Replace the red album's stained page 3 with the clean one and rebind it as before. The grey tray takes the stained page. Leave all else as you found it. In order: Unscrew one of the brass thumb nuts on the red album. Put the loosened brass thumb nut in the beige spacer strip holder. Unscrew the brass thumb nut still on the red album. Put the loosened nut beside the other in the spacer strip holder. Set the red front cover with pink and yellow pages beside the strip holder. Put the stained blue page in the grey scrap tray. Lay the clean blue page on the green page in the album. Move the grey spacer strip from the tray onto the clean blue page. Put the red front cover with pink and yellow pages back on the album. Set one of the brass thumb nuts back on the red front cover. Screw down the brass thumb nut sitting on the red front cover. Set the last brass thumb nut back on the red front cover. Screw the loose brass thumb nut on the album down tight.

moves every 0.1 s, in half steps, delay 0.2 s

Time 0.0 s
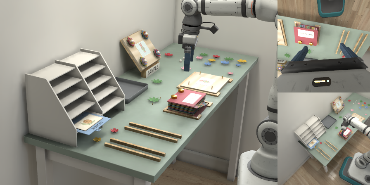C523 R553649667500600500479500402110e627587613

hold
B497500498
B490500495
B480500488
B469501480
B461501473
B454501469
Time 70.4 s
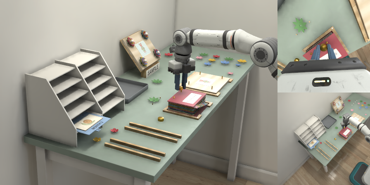C523 R549690707500600499590500544023e620625647

R444504389500572500500
R450512397500574500500
R465536425500572500500
R479558456500564500500
R492564482498546500500
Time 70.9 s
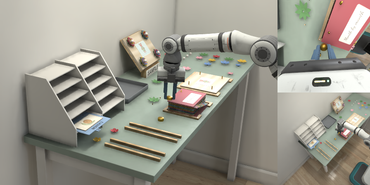C523 R536692680500600500599500484023e615622635

R498554494498528500500
R500538500500514500500
R500524500
R500512500
hold
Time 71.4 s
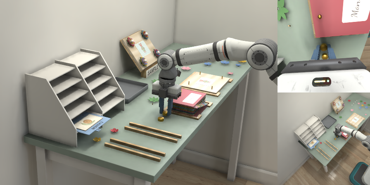C523 R534706676500600500589500455023e613624635

hold
R502504500500500500510
hold
hold
hold
R500492500
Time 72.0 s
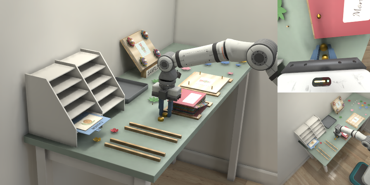C523 R534707676500600500589500455033e613624635

R500482500
R500460500
R500436500
R508424502504500508486
R520426504510502522500
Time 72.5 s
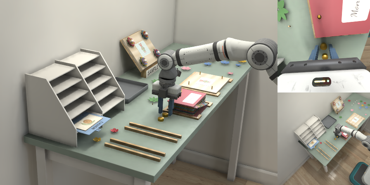C523 R534699676500600500589500455033e614623634

R532440506519502536500
R542464507525502546500
R548482509529500550500
R550488509533498550500
R548488507535496547500
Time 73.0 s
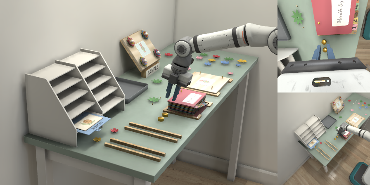C523 R541687678473595515584531456019e636602625

R548490507535498547500
R548490509533498548500
R548492507533500544500
R550494509531502544500
R554496509527502548500
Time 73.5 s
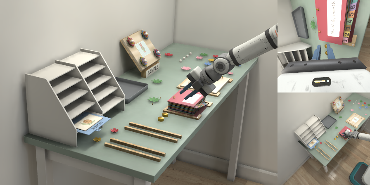C523 R554684679437566540562574474019e655592615

R556494505521500552500
R554496503515494552500
R546498499509490544500
R530500500504490532500
R518498500502494520500
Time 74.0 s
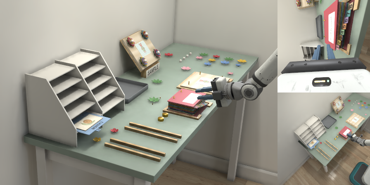C523 R569684680415522547521597492019e657592620

hold
R502500500
hold
hold
R498506500
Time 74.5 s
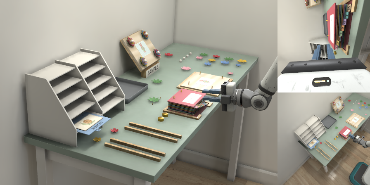C523 R572684680412514545513599494019e655594624

R498516498
R498530496
R498540494
R496546494
R496546494
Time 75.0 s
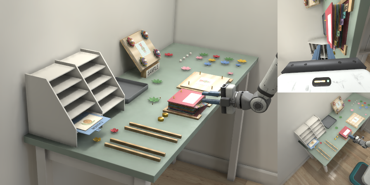C523 R571689679412514545513599494019e650596628

R498536496
R498522496
R494510500
R488502504
R484500508
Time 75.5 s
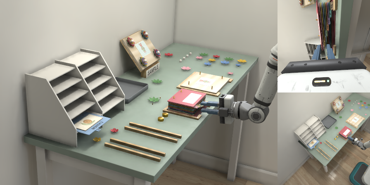C523 R570697678412514545513599494019e643601633

R484500510
R484500508
R486498506
R492492504
R498486502
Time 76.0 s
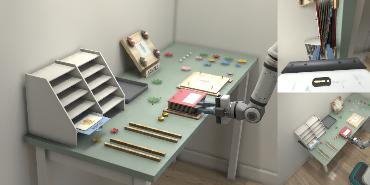C523 R566697680412514545513599494019e641602633

R500482500
R500484500
R496490502
R490494506
R486498510
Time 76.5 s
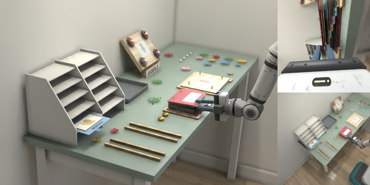C523 R565694681412514545513599494019e644600631

R486500510
R486500510
R484498510
R482498512
R482500512
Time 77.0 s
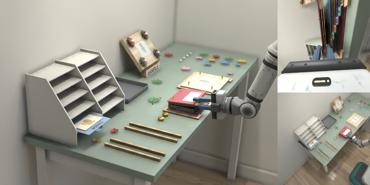C523 R562694683412514545513599494019e642601632

R484500512
R488500510
R490498508
hold
R498500500
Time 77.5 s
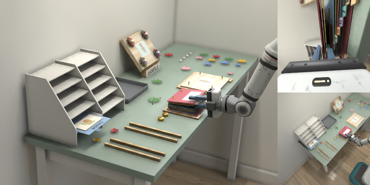C523 R558693686412514545513599494019e641602633

hold
R502500500500500500481
hold
R500498500
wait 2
R500498500
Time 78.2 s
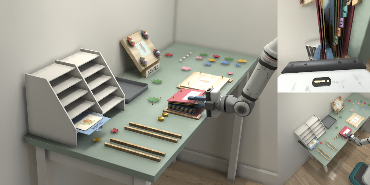C523 R558693686412514545513599494012e641602633

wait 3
R500490500
R500480500
R500470500
R500468498500498502500
R496466484
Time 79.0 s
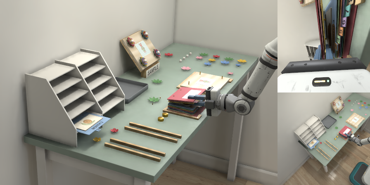C523 R558691686412514545513599494012e643600631

R491470464500496502500
R481482432502494502500
R475498410502492504500
R470506396502490504500
R470506394502490504500
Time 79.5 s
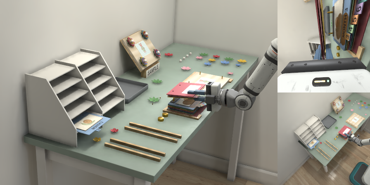C523 R555684676410513542511599494012e645597624

R472506392502490504500
R470508392502488506500
R470508392502488506500
R470506394502490504500
R472506392502490504500
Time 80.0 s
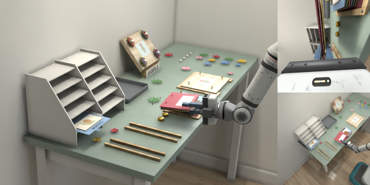C523 R547686649406508534508600497012e638598614

R472508392502488504500
R470508394502488504500
R470506394500490504500
R472506394500490506500
R472506392502488506500
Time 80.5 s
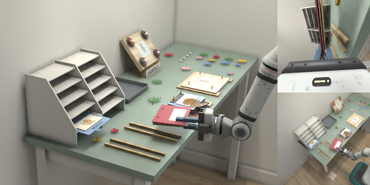C523 R539688621403505525505600499012e631601601

R472508392502488504500
R472506394502490504500
R475506404502490504500
R479504416502492504500
R485502440500494504500
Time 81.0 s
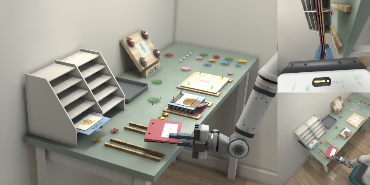C523 R530691590401500516500600500012e624606588

R491502462500496502500
R496502484
hold
hold
hold
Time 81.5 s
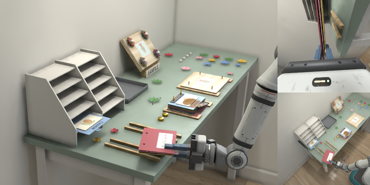C523 R528691581401499513499600500011e623608583

hold
hold
R500496502
hold
hold
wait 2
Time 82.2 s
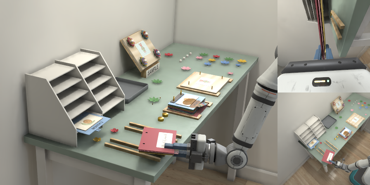C523 R528691582401499513499600500011e623607584

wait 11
R502508500
R502518500
R502532498
R502540498
R502538500502498500500
R502530500
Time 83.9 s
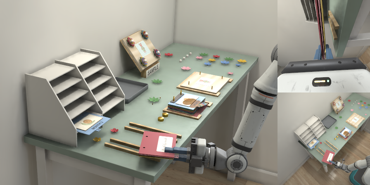C523 R528698581401499513499600500011e618611582

R502520502
R500514500
R500506500
hold
hold
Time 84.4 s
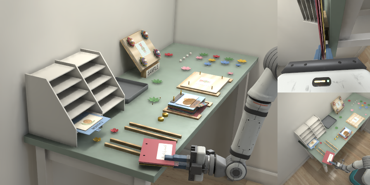C523 R528702582401499512499600501011e614615581

hold
hold
hold
R500500500500500500513
hold
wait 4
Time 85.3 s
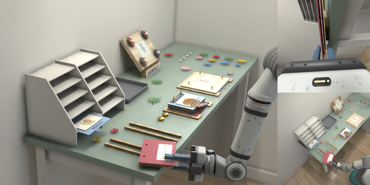C523 R528701581401498512498600501024e614615581

hold
R510506500
R524506498
R548506495
R564498493
R560480495498500498500
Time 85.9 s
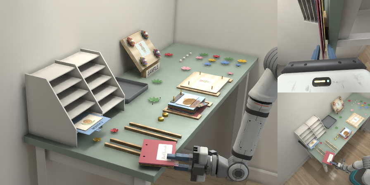C523 R533702581401499512499600501024e615614580

R546456501498500494500
R528434518492500486500
R515420538482498478500
R509436564468502472500
R513466586454506471500
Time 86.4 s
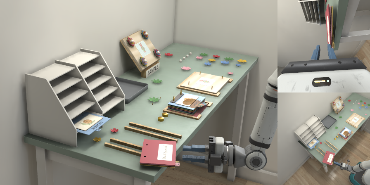C523 R544690584401509511508599494024e635599586

R515488596448510471500
R517492598448514471500
R517492598450522471500
R519492598454528471500
R519494600458532471500
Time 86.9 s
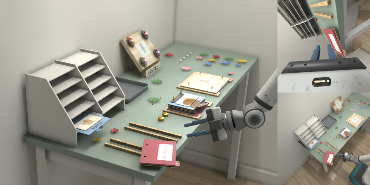C523 R549685611410541511529579445024e659589599

R522496602462536469500
R522498602465540467500
R521500600467542466500
R523502600467544466500
R526502604469544466500
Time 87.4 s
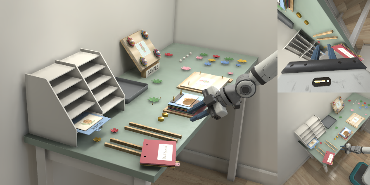C523 R554684634428567520524550417024e666588603

R526504604471544464500
R525504600471542464500
R525506596471542466500
R525506592471544466500
R525506588471544466500
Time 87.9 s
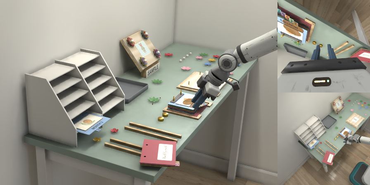C523 R561684660461590520499521402024e658590611

R523506588471544466500
R523506582476542468500
R521506572478540470500
R517504552484530478500
R511502534490520486500
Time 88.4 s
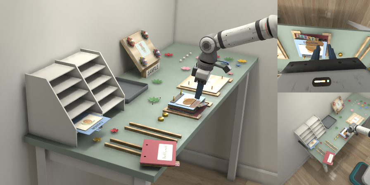C523 R568685683496600503460501408024e642599627

R506500516496510494500
hold
hold
hold
hold
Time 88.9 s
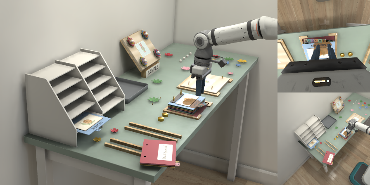C523 R569686686500600500455500411024e639603632

hold
R502508498
R504520498
R506538496
R508548496
R506548496
R504540498
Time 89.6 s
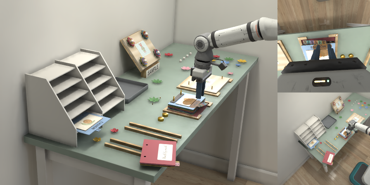C523 R570693686500600500455500411024e639603632

R502530500
R500518502
R500508500
hold
hold
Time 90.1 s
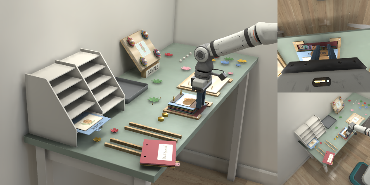C523 R570700686500600500455500411024e637604634

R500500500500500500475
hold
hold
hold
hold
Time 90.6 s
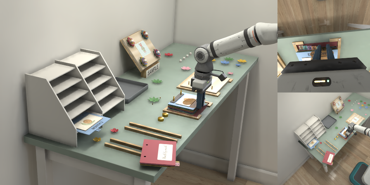C523 R570700685500600500455500411016e637604634

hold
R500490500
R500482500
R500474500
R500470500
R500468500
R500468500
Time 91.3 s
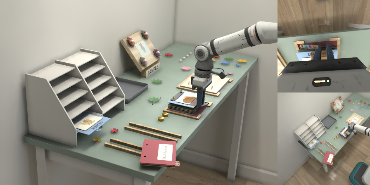C523 R570695685500600500455500411017e638603633

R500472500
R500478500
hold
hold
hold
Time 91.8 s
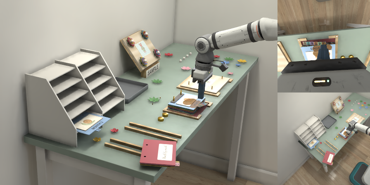C523 R570689685500600500455500411000e640602632

R500500500500500500526
hold
hold
hold
hold
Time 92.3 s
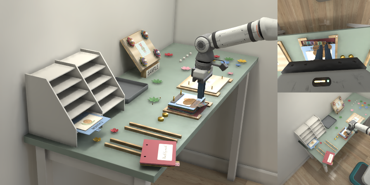C523 R570689685500600500455500411020e640602632

hold
hold
R502510500
R502524498
R502538498
R502544498500498500500
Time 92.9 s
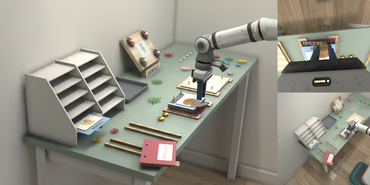C523 R570692685500600500455500411026e639603632

R502540500
R500528502
R500514500
hold
hold
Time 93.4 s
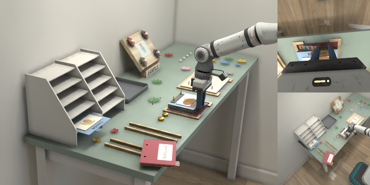C523 R571700685500600500456500410026e637604633

R500498500500500500474
hold
hold
hold
hold
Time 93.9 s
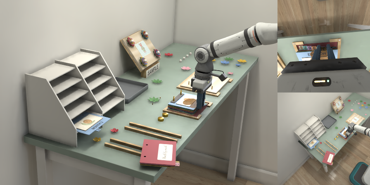C523 R571700685500600500456500410016e637604633

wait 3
R500492500
R500482500
R502474500
R502472500
R500472500
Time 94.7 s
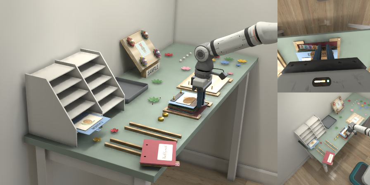C523 R571696685500600500456500410016e638604633

R500472500
R500472500
R500474500
R500482500
hold
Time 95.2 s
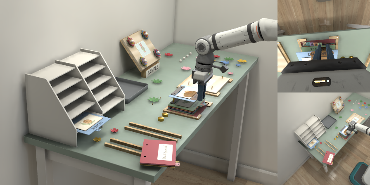C523 R571690685500600500455500410016e640602632

hold
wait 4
R500500498
hold
R500500500
hold
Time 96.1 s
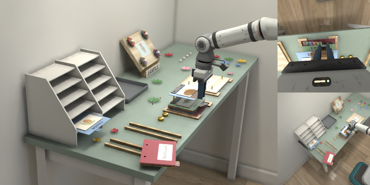C523 R571689685500600500456500410016e640602631

hold
B504500500
B510500500
B516500500
B523500500
B530500500
B535500500
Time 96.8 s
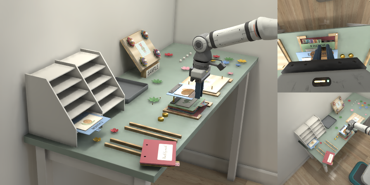C523 R566689687500600500455500410016e634602634

B540500500
B544500500
B548500500
B550500500
B551500500
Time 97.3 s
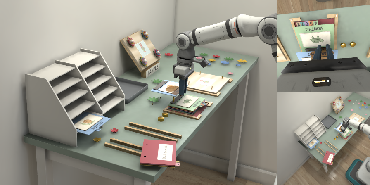C523 R547689696500600500455500410016e614602643

B551500500
B550500500
B548500500
B545500500
B541500500
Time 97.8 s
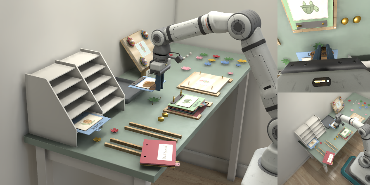C523 R523689706500600500455500410016e590602654

B536500500
B531500500
B525500500
B518500500
B511500500
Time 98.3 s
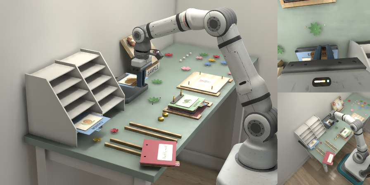C523 R504689715500600500455500410016e574602661

hold
hold
hold
hold
R496508504496500502500
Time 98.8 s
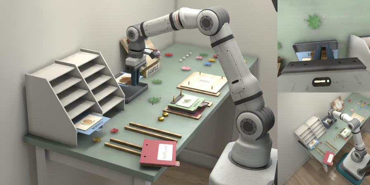C523 R502689716500600500455500410016e571602662

R492518510492500504500
R486530516484498508500
R484536518478498512500
R490526516472500514500
R498512512468500516500
